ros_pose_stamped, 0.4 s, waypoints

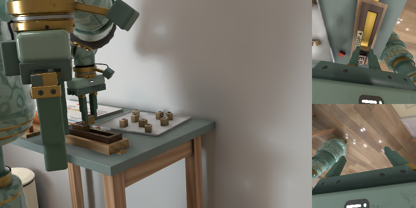R 247 -653 245, 0 0 -100, 0 -100 0, 110. L 295 75 91, 0 0 -100, -79 -61 0, 24. Base. Camera 277 -1081 373, 19 96 -22, 98 -20 -6
right_pose: {position: {x: 0.2466, y: -0.6525, z: 0.2449}, orientation: {x: 1.000, y: 0.000, z: -0.001, w: 0.000}}
right_gripper: {position: 0.1100}
left_pose: {position: {x: 0.2954, y: 0.0753, z: 0.0915}, orientation: {x: 0.897, y: -0.443, z: 0.000, w: 0.003}}
left_gripper: {position: 0.0240}
base: {forward: 0.0000, left: 0.0000, turn_left: 0.000}

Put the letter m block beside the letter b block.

right_pose: {position: {x: 0.2466, y: -0.6518, z: 0.2454}, orientation: {x: 1.000, y: 0.000, z: 0.000, w: 0.001}}
left_pose: {position: {x: 0.2932, y: 0.0735, z: 0.0781}, orientation: {x: 0.896, y: -0.444, z: 0.003, w: 0.004}}
left_gripper: {position: 0.0000}
base: {forward: -0.0001, left: 0.0000, turn_left: 0.000}
